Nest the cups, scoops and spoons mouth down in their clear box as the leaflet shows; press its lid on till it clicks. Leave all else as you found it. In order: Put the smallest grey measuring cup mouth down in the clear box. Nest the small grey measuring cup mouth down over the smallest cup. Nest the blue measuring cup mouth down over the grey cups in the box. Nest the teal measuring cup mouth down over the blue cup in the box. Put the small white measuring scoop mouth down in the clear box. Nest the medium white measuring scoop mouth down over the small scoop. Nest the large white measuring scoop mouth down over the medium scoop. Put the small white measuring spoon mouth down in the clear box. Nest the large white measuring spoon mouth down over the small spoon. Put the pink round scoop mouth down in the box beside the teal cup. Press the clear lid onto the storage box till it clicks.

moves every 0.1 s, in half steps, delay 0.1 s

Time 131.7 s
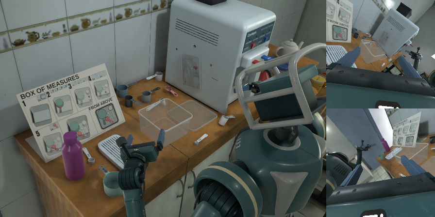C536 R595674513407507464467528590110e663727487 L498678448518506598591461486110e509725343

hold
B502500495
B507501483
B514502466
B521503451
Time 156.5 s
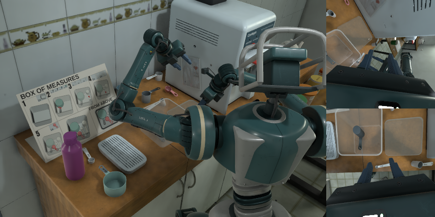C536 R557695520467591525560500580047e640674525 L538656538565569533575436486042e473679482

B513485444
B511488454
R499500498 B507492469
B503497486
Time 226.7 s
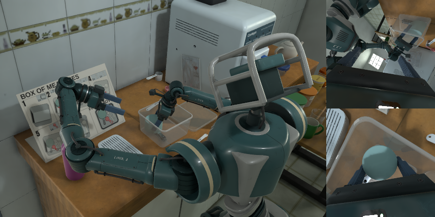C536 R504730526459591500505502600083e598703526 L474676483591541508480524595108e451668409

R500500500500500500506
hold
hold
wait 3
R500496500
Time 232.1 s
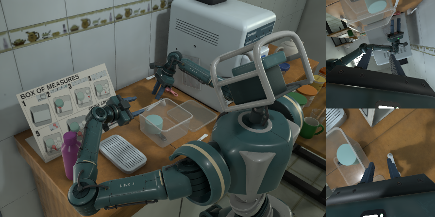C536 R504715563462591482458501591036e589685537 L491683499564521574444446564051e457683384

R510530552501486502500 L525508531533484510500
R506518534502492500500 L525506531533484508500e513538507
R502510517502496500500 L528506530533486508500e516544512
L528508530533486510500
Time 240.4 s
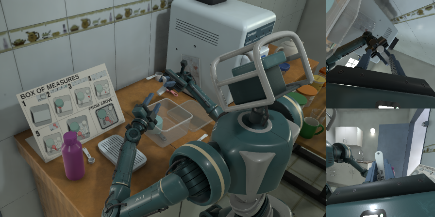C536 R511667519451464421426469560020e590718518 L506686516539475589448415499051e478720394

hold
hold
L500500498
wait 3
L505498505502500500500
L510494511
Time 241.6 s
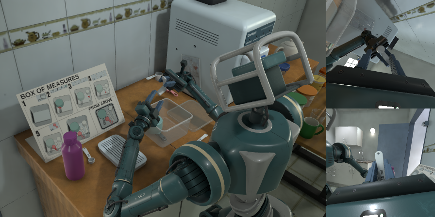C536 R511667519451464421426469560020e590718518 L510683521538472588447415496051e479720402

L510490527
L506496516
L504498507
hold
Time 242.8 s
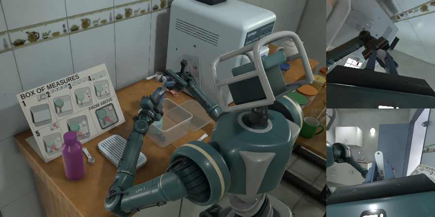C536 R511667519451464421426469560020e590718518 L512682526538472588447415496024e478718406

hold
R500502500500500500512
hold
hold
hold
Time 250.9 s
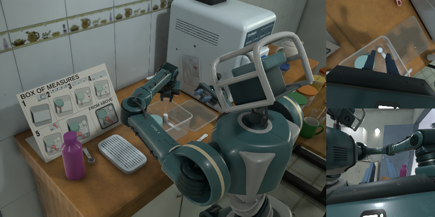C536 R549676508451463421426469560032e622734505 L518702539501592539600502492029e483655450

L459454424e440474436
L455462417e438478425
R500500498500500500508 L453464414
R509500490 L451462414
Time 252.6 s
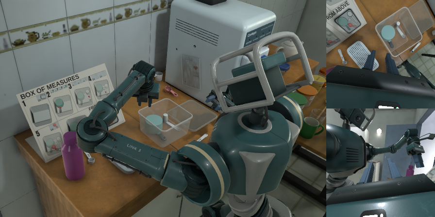C536 R561676495450464421427469561040e634736494 L495682498502592540600502491029e459648411

B503491455
B503489445
B503488437
B503487430
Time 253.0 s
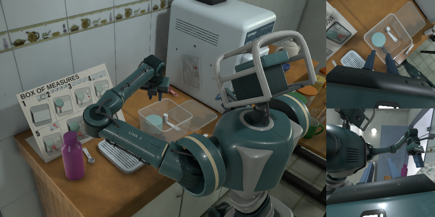C536 R575676501439464430437469571040e649736488 L511682514508592539597502476029e463648437

B504486427
B504487428
B504487432
B503488437
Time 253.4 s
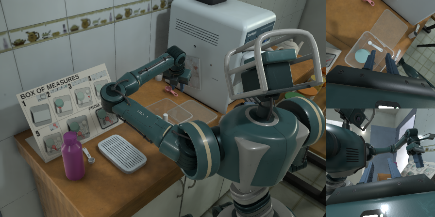C536 R594676506426464443452469582040e662736480 L533682531515592537590502457029e470648461

B503490445
L500500500 B502492456
B502494469
B501497483
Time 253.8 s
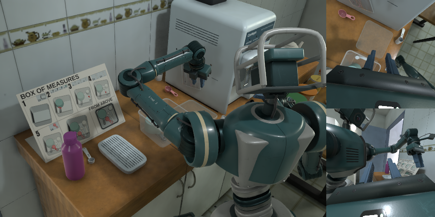C536 R612676507418464456466469589040e674736470 L556682542521592533582502443029e481648484

hold
R498500500
hold
hold
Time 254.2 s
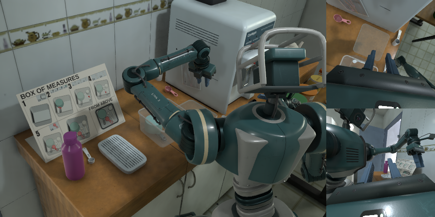C536 R614676506416464459469469590040e675736468 L559682543522592533580502440029e483648488

L510510502502502500500
L519522505504504499500
L535538507506506500500
L551550509509506498500
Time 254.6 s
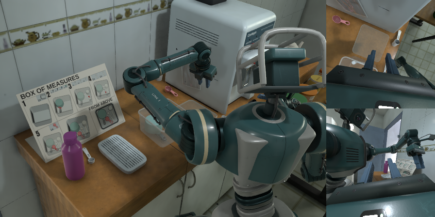C536 R614676507417464459469469590040e675736468 L562685544523591534579503439029e484649489

L561562511511508499500
L563566513511510499500
L563566513511510499500
L565566514511510497500
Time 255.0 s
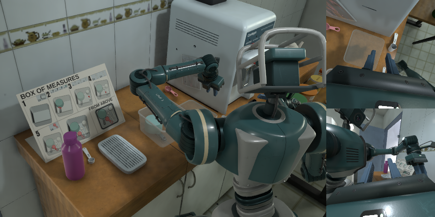C536 R614676507417464459469469590040e675736468 L576699547527588539575507434029e492657497

L565564514511510497500
L563566512513510499500e545532528
L559562511511510499500e540528522
L555556512511508497500
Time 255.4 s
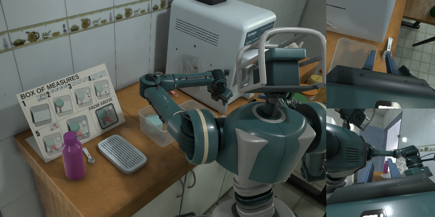C536 R614675507417464459469469590040e675736468 L590713549531584544569511429029e501664503

L541542510509506498500
L526526504504504499500
L512514501502502499500
hold
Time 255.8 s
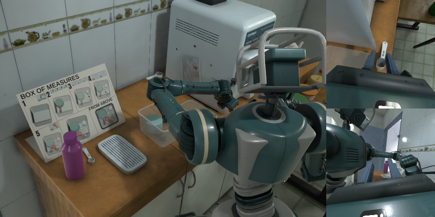C536 R614676507417464459469469590040e675736468 L598721550534582547567514427029e506668504

hold
hold
hold
L501508502
L507518504
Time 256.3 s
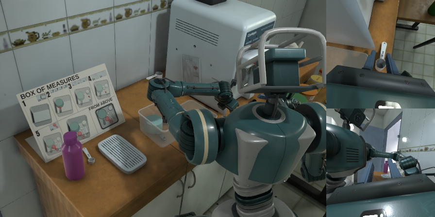C536 R614676507417464459469469590040e675736468 L598722550535581547567514427029e506669505

L513534505
L517544506
L518548509500502500500
L518544511
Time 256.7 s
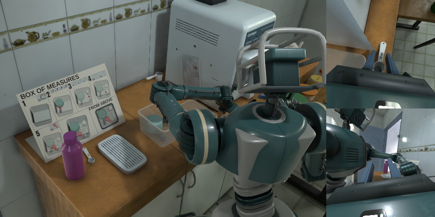C536 R614676507417464459469469590040e675736468 L601730552535581547566514427029e509673505

L516534512
L513526514
L509516513
L506508508
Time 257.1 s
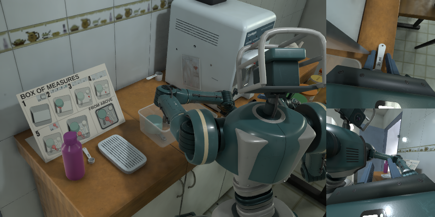C536 R614676507417464459469469590040e675736468 L605737555535581547566514426029e514677506

L503504503
hold
hold
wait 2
L498504500
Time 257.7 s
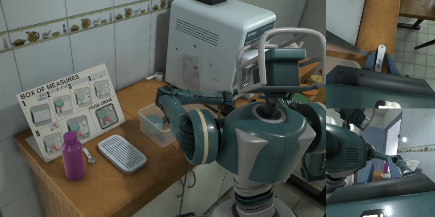C536 R614676507417464459469469590040e675736468 L606737555536581547566514426029e515678507

L500508500
L500510500
L500508500
L500500500
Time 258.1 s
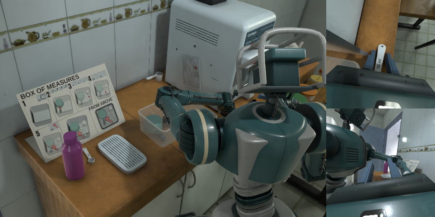C536 R614676507417464459469469590040e675736468 L605739555536581547566514426029e515679506

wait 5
L498500501
L498498501500500502481
hold
L502500500500500500500
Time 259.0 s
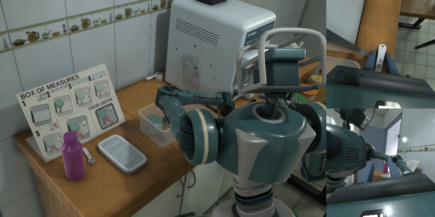C536 R614676507417464459469469590040e675736468 L605738555535581547566514426020e515678506

hold
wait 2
L500490500
L500476498
L497454497
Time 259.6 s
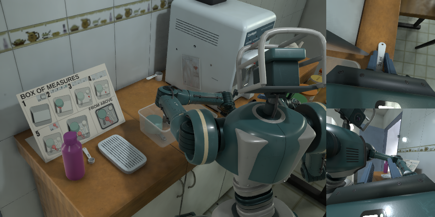C536 R614676507417464459469469590040e675736468 L605738555535581547566514426019e515678507

L491438496
L478424490
L467418482497498497500
L459424475491492496500
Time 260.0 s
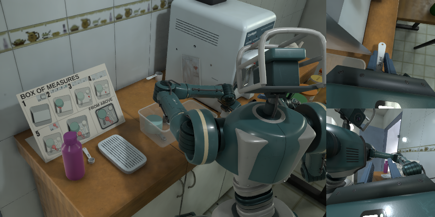C536 R615676507417464459469469590040e675736468 L602723553535581547566514426019e509668506

L455432472485486492500
L457440473480482489500
L459446473474478487500
L459448473472478487500
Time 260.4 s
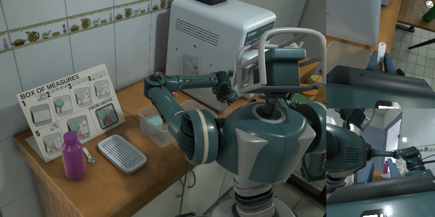C536 R614676507417464459469469590040e675736468 L593710548535584542573503432019e501663502

L459450473472476487500
L461450474474476487500
L461448474475476485500
L463452474475478485500
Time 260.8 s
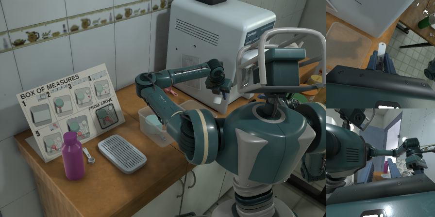C536 R614676507417464459469469590040e675736468 L584698543537587531584483448019e493659498

L466456479476480488500
L475466485483486492500
L484480490489490495500
L493492494
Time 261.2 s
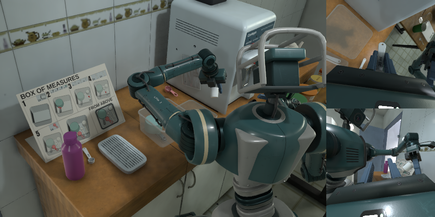C536 R614676507417464459469469590040e675736468 L576688538541588522588468465019e487657493

hold
L500500500
hold
B500500501
B498504510
B495511525
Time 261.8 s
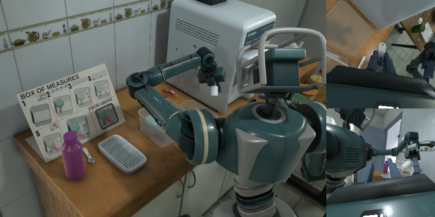C536 R614676507417464459469469590040e675736468 L576688537541589521588467467019e487657493

B491519542
B487525555
B485527562
B485528564
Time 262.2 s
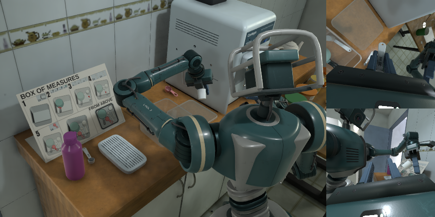C536 R599676504422464449459469586040e664736472 L557688530538589526592467478019e474657475

B487526560
L500500500 B489521550
B492514535
B496507517
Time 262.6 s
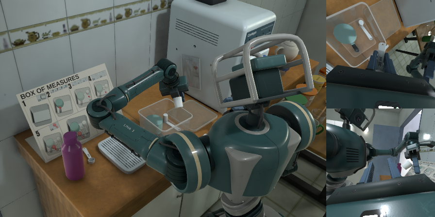C536 R576676495432464436444469577040e646736476 L530688513533588533594467494019e458657444

hold
hold
hold
hold
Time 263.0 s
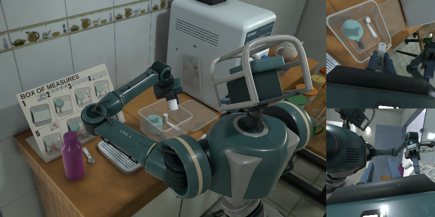C536 R573676493434463434442469575040e643736476 L526688510532589533594467497019e457657439

hold
hold
R495500505497502497520 L500502502497496497500
R487500509491506494500 L499502504491492496500
R478500515486512490500 L499504506485488492500
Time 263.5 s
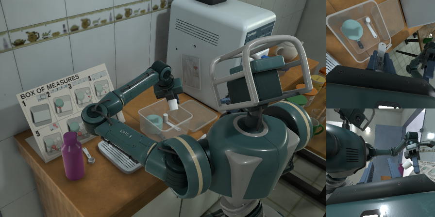C536 R572676494433463436442471577047e643736476 L526688510533589532594466500019e457657440

R468498521481516485500 L498506510480484489500
R463498526478518482500 L497508512477480486500
R460500527474518481500 L497508512475478485500
R460500529474520481500 L497506512475478485500
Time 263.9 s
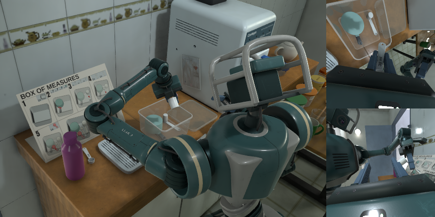C536 R566675498423463448449487585060e645736475 L526689512536590524590460515019e459658442

R462500530476520480500 L497506512475478485500
R462500530476520480500 L497508512475478485500
R462500528474520481500 L497508512475476485500
R462502530474520481500 L495506511475476485500e508504510
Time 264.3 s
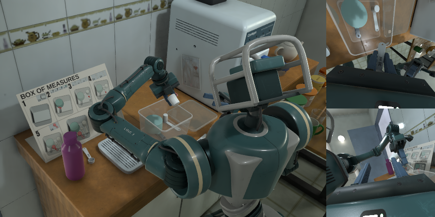C536 R556675505411468469463514592060e649734477 L525691515544589512580456541019e462660447

R462502530474520479500e522480526 L497504512475478484500e510502511
R462504530474520479500e525476539 L497506514475478484500
R464504528474522479500e529470548 L497506514475478485500
R464504528476522480500e526460554 L499504512475478485500
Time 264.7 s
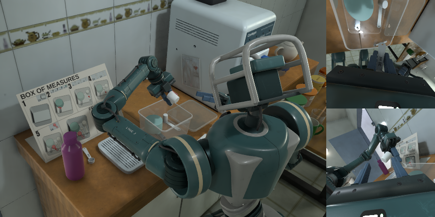C536 R549675511404476486478534592060e653730482 L524692517552585504567457560019e463661448

R464504528476520482500e511462554 L499504512475478485500
R464504528476520482500e487478546 L497506514475478485500
R465504526474520479500e455502532 L496506516475478485500
R465502526474520479500e432516524 L499504514475478485500
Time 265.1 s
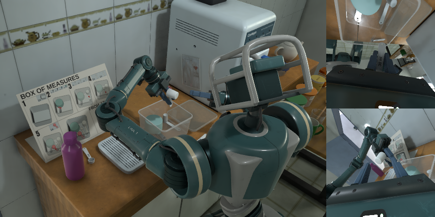C536 R541676517401489505498552585060e654724493 L524693520561580497551464578019e466663451

R466504529474520481500 L499504514475478485500
R469506527476518482500 L496506516475476484500
R471504524478518482500 L496504516475476484500
R479502518483514487500 L499504514475478485500
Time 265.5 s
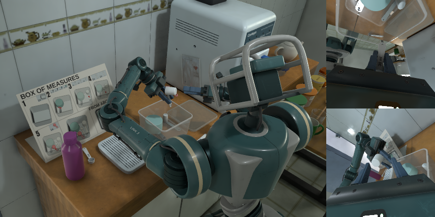C536 R533677523402506519518566573060e639726499 L523694524570571494532476592019e468666454

R487500511489508493500 L499504514477478486500
R495502505495504497500 L498504516477480486500
L497504514479482486500
L500502510484486490500
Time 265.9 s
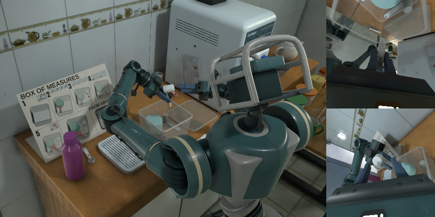C536 R530677525404514526528571565060e631726501 L523695527579560494513494599019e471670456

L498502508489490493500
hold
L500500500498498500500
hold
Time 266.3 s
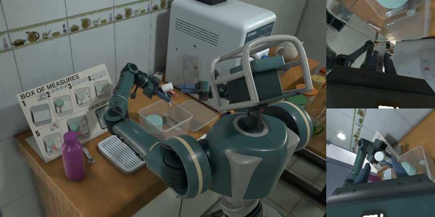C536 R530677525404514526528571565060e631726501 L523695529582557495506500600019e471671456

hold
R492502498500504498500
R484502498502510499500
R472504497504514501500
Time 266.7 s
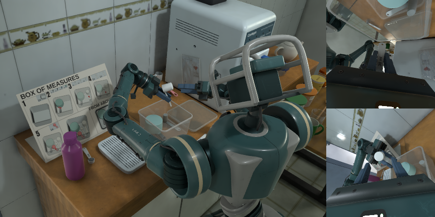C536 R529677525405515527529571564060e630726501 L523695528582557495506500600019e471671456

R463506499502516500500
R459506506502512500500
R458506510502506500500
R468504511
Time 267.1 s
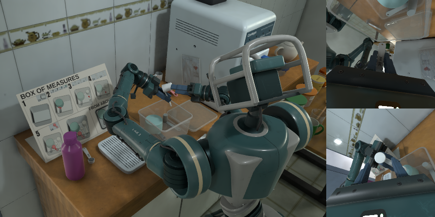C536 R521678526408513537535570562060e618729498 L523695528582557495506500600019e471671456

R482502508
R491502504
hold
hold
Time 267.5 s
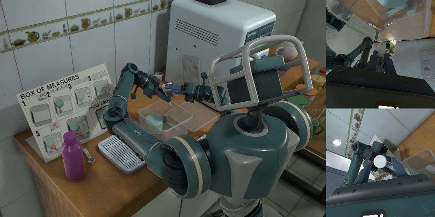C536 R517679527408513538536570562060e616729498 L523695528582557495506500600019e471671456

R500500500500500500464
hold
hold
hold
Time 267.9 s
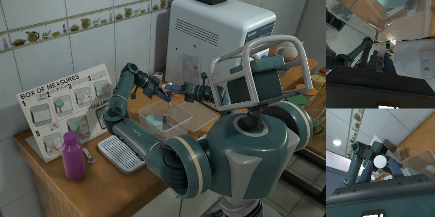C536 R517679527408513538536570562043e616729498 L523695528582557495506500600019e471671456

hold
hold
R500498498500500500500
hold
L500502502500500500510
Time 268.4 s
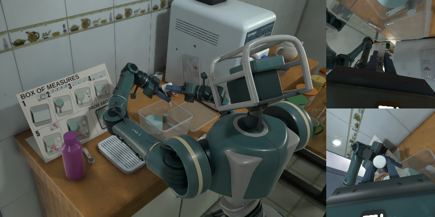C536 R517679528408514538536570562033e616729498 L523695528582557495506500600019e471671456

hold
hold
hold
L498498500
L492492500
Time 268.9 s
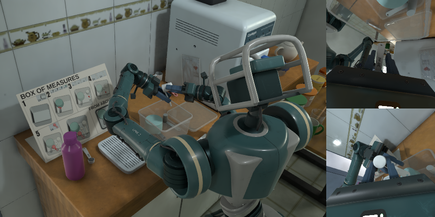C536 R517679527408513538536570562033e616729498 L523695529582557495506500600029e471671456

L481486501501498502500
L467482502502496507500e491476496
L455480505506492510511
R506500500 L455484507511486515500
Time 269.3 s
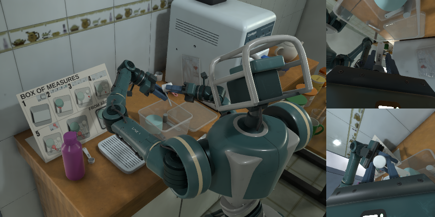C536 R517679527408513538536570562033e616729498 L516692529580560499503498600032e469667455

R511500497499502498500 L459490508513482522500
R513504497496506491500 L460492511514480526500
R511510499493508486500 L460494511514480526500
R504518501491512479500 L458496510515480524500
